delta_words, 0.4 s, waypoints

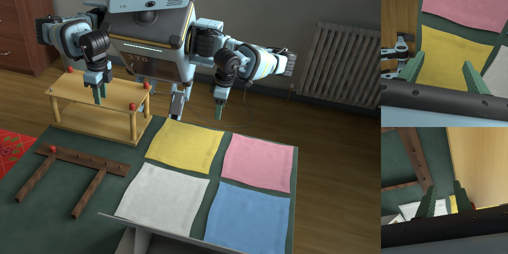R -261 755 1023, 0 100 -1, 26 1 96, 32. L 163 812 1062, 0 100 1, -25 1 -97, 70. Base. Camera 981, 4 65 76, 100 -7 0

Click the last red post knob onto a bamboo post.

R left 103 down 7 near 24 tipaway 0 L right 0 B500500500
